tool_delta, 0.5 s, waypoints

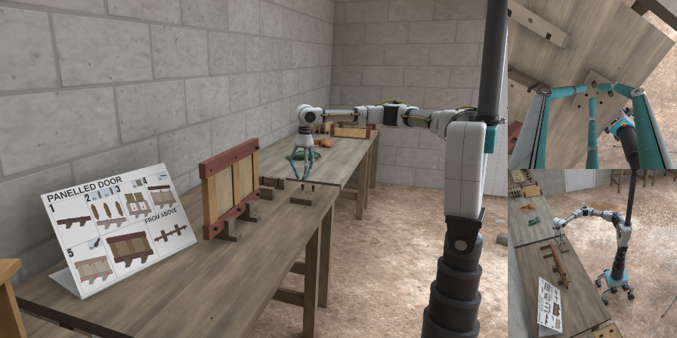R 221 526 1681, -2 100 0, 92 2 -40, 25, tips 0 -19 200, 17 10 200, -16 10 199. Base. Camera 1439, 0 28 96, 100 0 0

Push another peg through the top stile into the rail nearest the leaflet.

R503501515499501500499t500501499i499500500m500500500 B500500500
